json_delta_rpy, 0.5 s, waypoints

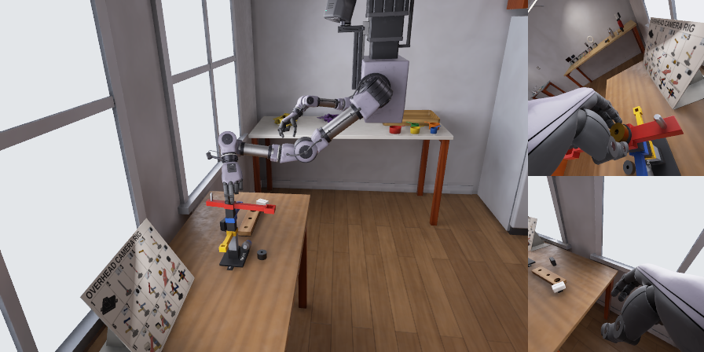R 460 -352 299, -8 46 -88, 99 17 0, 48, tips 15 16 124, 23 78 126, 5 79 125, -11 40 66, -27 38 59. L 585 464 280, 1 0 -100, 32 -95 1, 30, tips 15 -24 125, 22 -69 126, 5 -70 125, -11 -40 66, -27 -37 59. Base. Camera 178 1701 897, 19 -90 -38, -98 -19 -5

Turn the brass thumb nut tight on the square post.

{"right": {"position": {"x": -0.1, "y": 0.1, "z": 0.0}, "thumb": {"thumb_x": 0.1, "thumb_y": -0.1, "thumb_z": 0.0}, "index": {"index_x": 0.5, "index_y": 0.0, "index_z": 0.0}, "ring": {"ring_x": -0.1, "ring_y": 0.1, "ring_z": -0.5}, "little": {"little_x": -0.4, "little_y": 0.4, "little_z": -0.4}}, "left": {"position": {"x": -0.8, "y": -0.1, "z": 1.1}, "rotation": {"roll": -0.2, "pitch": 0.5, "yaw": 0.4}, "grip": 0.08, "thumb": {"thumb_x": 2.4, "thumb_y": -24.4, "thumb_z": -7.6}, "index": {"index_x": -1.3, "index_y": 14.4, "index_z": -3.8}, "middle": {"middle_x": 0.0, "middle_y": 12.9, "middle_z": -4.0}, "ring": {"ring_x": 0.0, "ring_y": 0.0, "ring_z": -3.0}, "little": {"little_x": 0.0, "little_y": -0.5, "little_z": -2.5}}, "base": {"forward": -0.2, "left": -0.2, "turn_left": 0.0}}
